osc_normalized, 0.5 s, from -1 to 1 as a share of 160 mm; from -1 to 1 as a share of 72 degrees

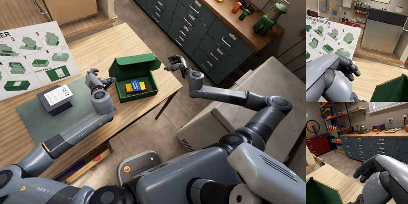R 610 -248 990, 57 50 -65, 71 -70 7, 56, tips 17 11 124, 27 82 125, 6 83 125, -16 83 121. L 615 130 988, 56 -51 -66, -71 -70 -7, 56, tips 17 -10 124, 27 -83 124, 6 -83 125, -16 -83 121. Base. Camera 172 162 1645, 32 -32 -89, -35 -91 20

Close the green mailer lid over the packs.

[0.101, -0.041, 0.041, -0.103, -0.117, 0.453, -0.17, 0.000, 0.000, 0.000, 0.000, 0.000, 0.000, 0.000, 0.000, 0.000, 0.000, 0.000, 0.000, 0.100, 0.043, 0.044, 0.099, -0.120, -0.453, -0.17, 0.000, 0.000, 0.000, 0.000, 0.000, 0.000, 0.000, 0.000, 0.000, 0.000, 0.000, 0.000, 0.000, 0.000, 0.000]
